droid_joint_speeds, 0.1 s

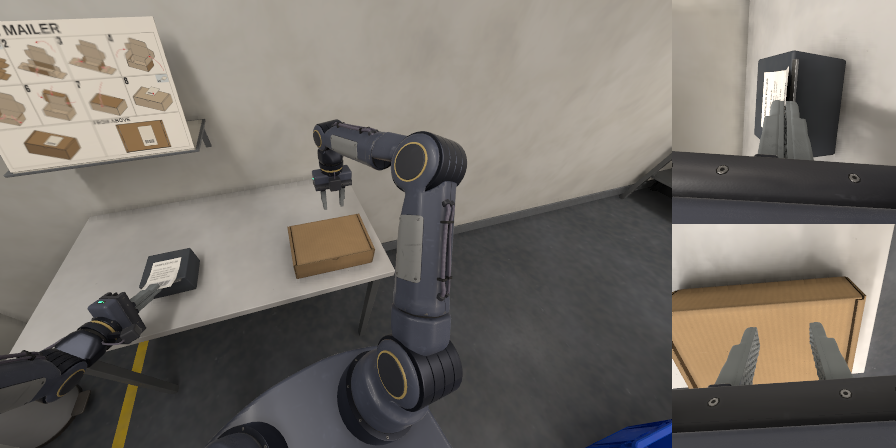R joints 6 38 8 68 -24 82 18, 545 -275 148, -11 1 -99, -20 -98 1, 44. L joints 18 27 -17 120 -80 -51 -59, 507 268 97, 77 -50 -40, -42 8 -91, 0. Torso joints 413. Base. Camera 44 -35 665, 60 -30 -74, -45 -90 0

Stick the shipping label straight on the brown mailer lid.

[0.00, 0.00, 0.00, 0.00, 0.00, 0.00, 0.00, 0.60, 0.00, -0.32, -0.06, 0.13, -0.25, 0.02, 0.23, 0.97, 0.000, 0.000, 0.000, 0.00]
